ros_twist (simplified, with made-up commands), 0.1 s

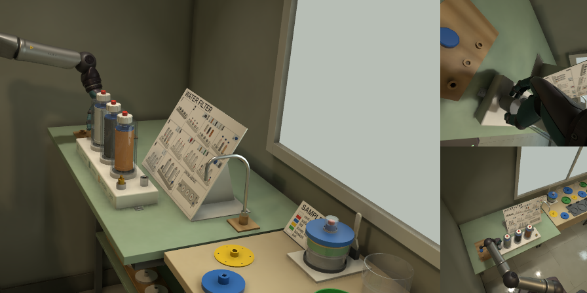R 598 203 83, -41 -32 -85, 89 -33 -31, 38, tips 14 20 124, 24 73 125, 6 72 125, -10 40 63, -22 39 57. Base. Camera 90 -1597 744, 46 82 -35, 89 -46 8

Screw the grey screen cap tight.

twist: {linear: {x: -0.014, y: 0.000, z: -0.008}, angular: {x: 0.02, y: -0.07, z: 2.14}}
gripper: {position: 0.053}
thumb: {thumb_x: 0.000, thumb_y: -0.075, thumb_z: 0.000}
index: {index_x: -0.001, index_y: 0.054, index_z: -0.001}
middle: {middle_x: 0.000, middle_y: 0.070, middle_z: -0.002}
ring: {ring_x: 0.000, ring_y: -0.001, ring_z: 0.016}
little: {little_x: 0.009, little_y: 0.000, little_z: 0.007}
cmd_vel: {linear: {x: 0.000, y: 0.000}, angular: {z: 0.00}}
